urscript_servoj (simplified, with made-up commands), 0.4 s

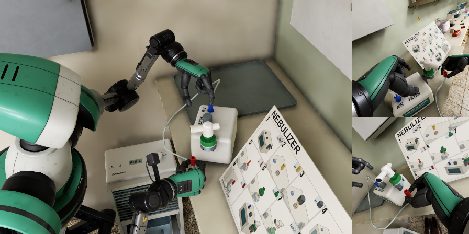R joints 55 37 -57 133 24 -51 113, 445 103 106, 3 93 -38, 100 -3 -2, 2, tips 15 35 124, 16 59 125, 7 45 63, -10 43 56, -22 42 51. L joints 41 54 14 123 87 -88 20, 467 250 215, 12 -43 -90, -90 34 -28, 38, tips 15 -10 125, 15 -83 125, 7 -43 74, -10 -40 66, -21 -39 60. Torso joints 172. Base. Camera 487 -606 867, -9 77 -64, 100 6 -7
right: servoj([0.9604, 0.6402, -0.9999, 2.3205, 0.4125, -0.8885, 1.9803])
right: rq_move(249)
right: set_thumb([0.015, 0.035, 0.124])
right: set_index([0.016, 0.059, 0.125])
right: set_middle([0.007, 0.045, 0.063])
right: set_ring([-0.010, 0.043, 0.056])
right: set_little([-0.022, 0.042, 0.051])
left: servoj([0.7193, 0.9411, 0.2464, 2.1381, 1.5223, -1.5348, 0.3410])
left: rq_move(154)
left: set_thumb([0.015, -0.010, 0.125])
left: set_index([0.015, -0.083, 0.125])
left: set_middle([0.007, -0.043, 0.074])
left: set_ring([-0.010, -0.040, 0.066])
left: set_little([-0.021, -0.039, 0.060])
set_torso([0.172])
set_base([0.000, 0.000, 0.0000])

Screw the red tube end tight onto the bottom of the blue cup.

right: servoj([0.9381, 0.5403, -1.0385, 2.2597, 0.2411, -1.0072, 2.0178])
right: rq_move(255)
right: set_thumb([0.017, 0.048, 0.120])
right: set_index([0.018, 0.045, 0.120])
right: set_little([-0.021, 0.042, 0.051])
left: servoj([0.7205, 0.9263, 0.2074, 2.1281, 1.4873, -1.5164, 0.6463])
left: rq_move(153)
left: set_index([0.015, -0.084, 0.125])
set_base([0.000, 0.000, -0.0001])
